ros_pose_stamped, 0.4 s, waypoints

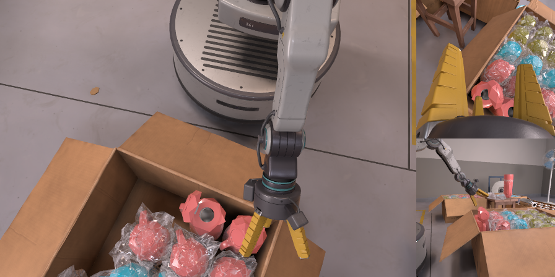R 702 133 390, 71 15 -68, 51 -78 37, 101. Camera 771 7 1114, -36 -7 -93, -22 98 1
pose: {position: {x: 0.7021, y: 0.1333, z: 0.3904}, orientation: {x: 0.858, y: 0.327, z: 0.392, w: 0.064}}
gripper: {position: 0.1007}

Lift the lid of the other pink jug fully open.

pose: {position: {x: 0.7064, y: 0.1270, z: 0.3619}, orientation: {x: 0.857, y: 0.327, z: 0.392, w: 0.063}}
gripper: {position: 0.1008}
